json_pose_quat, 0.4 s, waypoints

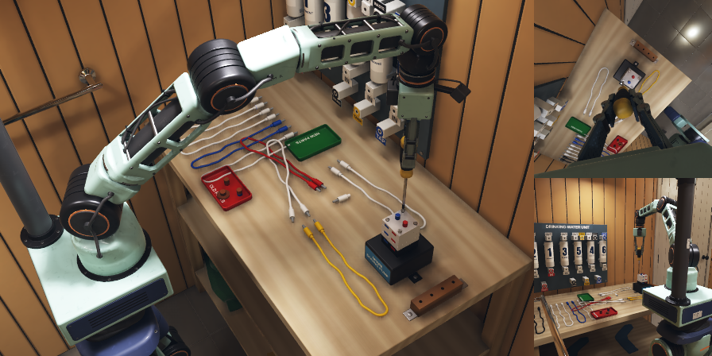R 618 -180 1163, 0 0 -100, -63 -78 0, 28. Base. Camera -26 -881 2037, 30 65 -70, 86 -50 -9
{"arm": {"position": [0.618, -0.180, 1.163], "rotation": [0.000, 0.942, -0.334, -0.002], "gripper": 0.028}, "base": [0.000, 0.000, 0.000]}

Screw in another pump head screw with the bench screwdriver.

{"arm": {"position": [0.617, -0.180, 1.154], "rotation": [-0.002, 0.831, -0.557, 0.000], "gripper": 0.000}}
